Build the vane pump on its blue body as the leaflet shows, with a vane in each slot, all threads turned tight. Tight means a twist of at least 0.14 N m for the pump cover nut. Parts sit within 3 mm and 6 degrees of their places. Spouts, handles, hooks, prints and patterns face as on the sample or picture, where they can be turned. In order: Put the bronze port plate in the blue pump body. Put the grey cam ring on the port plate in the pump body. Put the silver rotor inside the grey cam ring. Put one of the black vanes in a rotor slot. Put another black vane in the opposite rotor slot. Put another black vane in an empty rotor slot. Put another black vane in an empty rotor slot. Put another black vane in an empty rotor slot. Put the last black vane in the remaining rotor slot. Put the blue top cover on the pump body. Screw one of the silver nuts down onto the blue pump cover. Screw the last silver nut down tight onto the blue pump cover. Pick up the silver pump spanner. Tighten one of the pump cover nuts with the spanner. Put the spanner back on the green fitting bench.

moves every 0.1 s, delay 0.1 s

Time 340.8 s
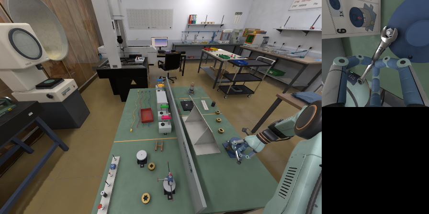C538 R616659336449586503574545451005t500482635i506504632m495504633e599546290

R495500502
hold
hold
R493501503500507501500
R489501505500513501500
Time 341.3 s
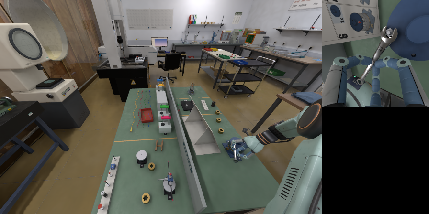C538 R615659337450586506571545446005t500483635i506504632m495504633e599545289

R488500506500515500500
R488500506500515500500
R489501507500515500500
R490500508500514500500
R492500506500509500500
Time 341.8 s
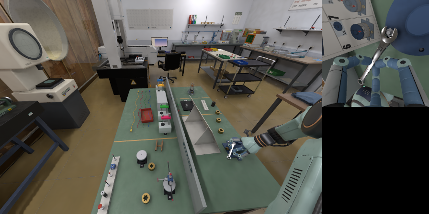C538 R611659339453586520553546429005t500483635i506504632m495505633e595540286

hold
hold
hold
R499500501500497500500
R501501499500493500500
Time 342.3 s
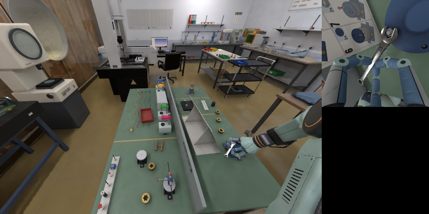C538 R610658340454586522550546426005t500483635i506505632m495505633e595540286

R502501499500493500500
R502500498500495500500
R500500497t500510493
R498500496
R497498494
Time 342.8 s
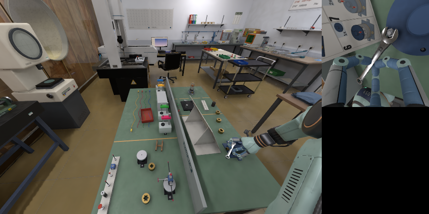C538 R611659338452586518556546431005t500482635i506504632m495504633e596541286

R496497493
R496496492
R496494491
R497496494499499500500
hold
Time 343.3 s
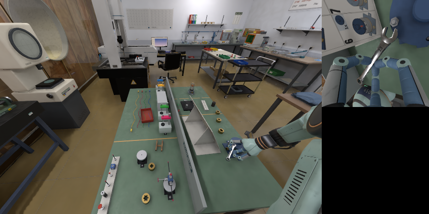C538 R609657334452586518556546431005t500482635i506503632m495503633e594538284

hold
R498496499502499496500
R495492497505497491500
R490486495509495484500
R486481493511492478500
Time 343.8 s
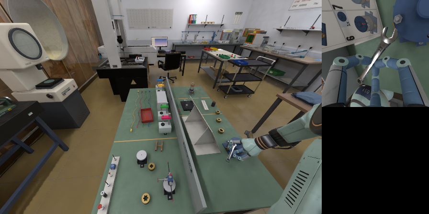C538 R608654333460589520563543435005t500482635i506503632m495503633e587531279

R483475490511488474500
R480471489510485472500
R478468488509482473500
R475467487507479475500
R471470486504475479500
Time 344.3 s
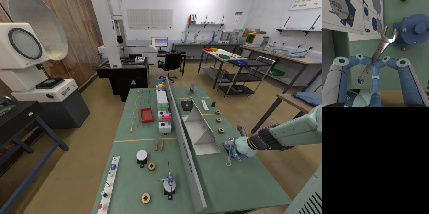C538 R599639328499594534592514464005t500482635i506503632m495503633e561515257

R468474487502473483500
R464478489500472486500
R459483492499470489500
R454488496499470490500
R450491500499470491500
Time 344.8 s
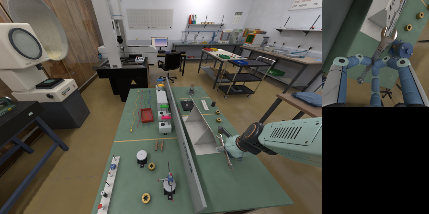C538 R579627323507592539598485516005t500482635i506503632m495503633e550512235

R447493502499470492500
R446495502499470493500
R446496500499470494500
R446498498499470495500
R446499495500470495500
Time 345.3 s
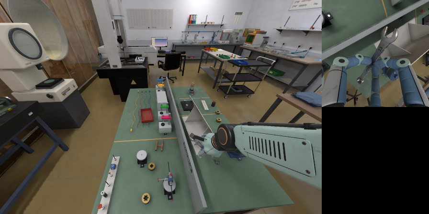C538 R550623323500592540570472566004t500482636i506503632m495503633e553512229

R447500493500470496500
R447501491501470496500
R447503490502470496500
R447505489502469495500
R447506489502469494500
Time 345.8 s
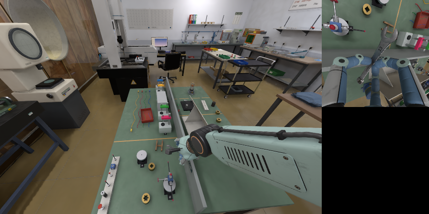C538 R520624319487591539520464591004t500482636i506503632m495503633e557512233

R447507489502470494500
R447509489502470493500
R448512489502470491500
R448516489502470491500
R449521490502470491500
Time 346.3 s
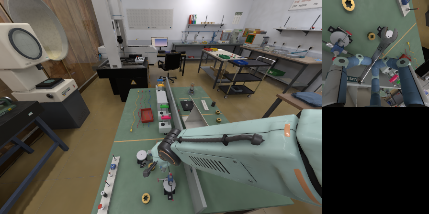C538 R492629313480592533461462584004t500482636i506503632m495503633e548513247

R452525490502470490500
R455532490501470489500
R457538490500471488500
R461545490499472487500
R464551491498471486500
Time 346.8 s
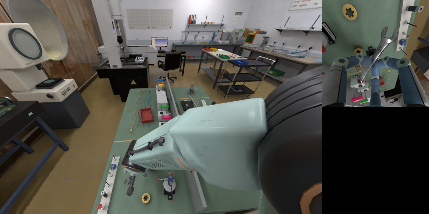C538 R467645307484596525416474547004t500482636i506503632m495503633e523521262

R468553492495473483500
R472550493493476481500
R477543493492480482500
R482533495493485484500
R488522496494490488500
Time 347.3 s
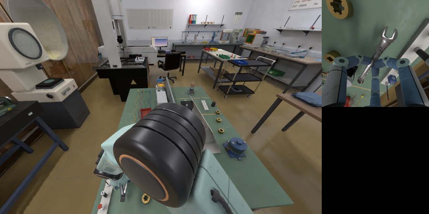C538 R452671303508599510400508506004t500482636i506503632m495503633e495542273

R493513498496494492500
R497505499
hold
R500499500500500500500
hold
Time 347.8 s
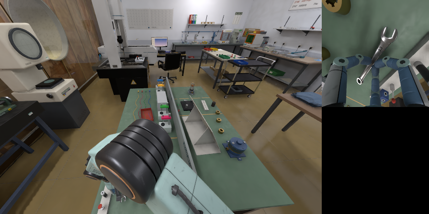C538 R450676302518598506402518497004t500482636i506503632m495503633e490548274

hold
R500505500501500499500
R500509500501500497500
R499511500501500497500
R499510500501500498500
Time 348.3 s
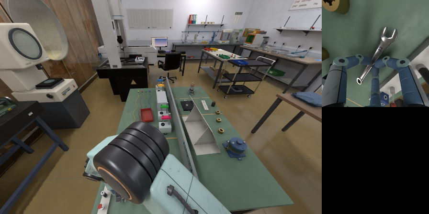C538 R450680302521597507402521497004t500482636i506503632m495503633e488551274

R500508500
R500505500
R500502500
hold
hold
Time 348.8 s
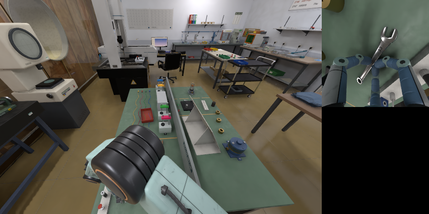C538 R449682302522597508403522497004t500482636i506503632m495503633e486553275

Rt500509493i493496494m508495494
Rt500503495i501501497m499500497
Rt500497498i511506500m489506500
Rt500495498i514508501m486508501
Rt500495499m486508502
Rm492504500
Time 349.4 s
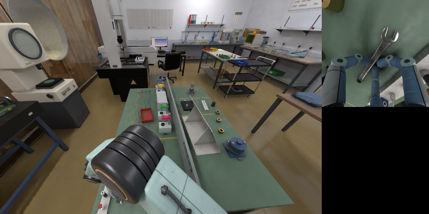C538 R450682302522597508403522497022t500478633i516509632m485509632e486553275

Rm497502500
hold
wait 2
R500499500t500501500
hold
hold
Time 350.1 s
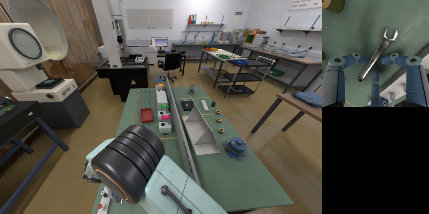C538 R450682302522597508403522497030t500477633i520511633m480512633e486552275

hold
R500497500
R500493500
R501487500500500502500
R502480500498500505500
R503471500497500509500
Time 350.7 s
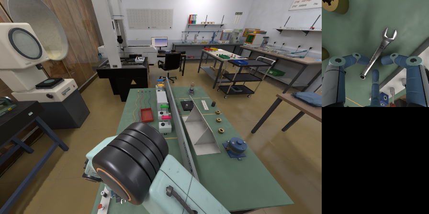C538 R450676302518598507402518497030t500477633i520511633m480512633e490547274

R505463499497500513500
R506458498499499514500
R506457498503499514500
R505459497504500514500
R505463497504500512500
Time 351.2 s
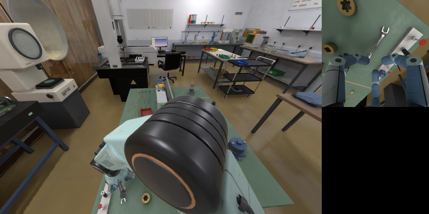C538 R452654301492599509400493496030t500477633i520511633m480512633e510528267

R504471498504500509500
R502482499502500506500
R501491499501499503500
hold
R500500500500500500500
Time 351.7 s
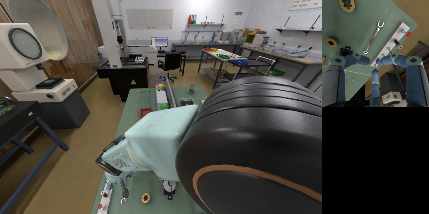C538 R452645300482597513402482494030t500477633i520511633m480512633e519522262

R500500500
hold
hold
hold
hold
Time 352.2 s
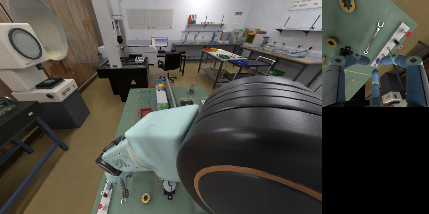C538 R452645300482597513402482495030t500477633i520511633m480512633e519522262

hold
hold
hold
hold
hold
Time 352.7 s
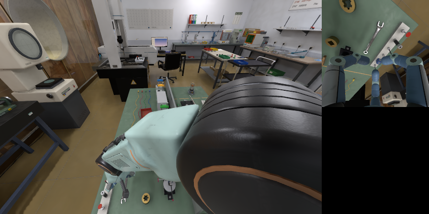C538 R452645300482598513402482495030t500477633i520511633m480512633e519522262

done
